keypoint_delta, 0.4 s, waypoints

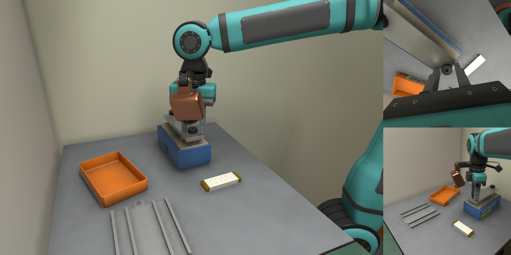R 4 285 619, 0 100 0, 97 0 -23, 36. Camera 402, 0 42 91, 100 0 0

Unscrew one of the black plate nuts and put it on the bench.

R501501499539500542458500459
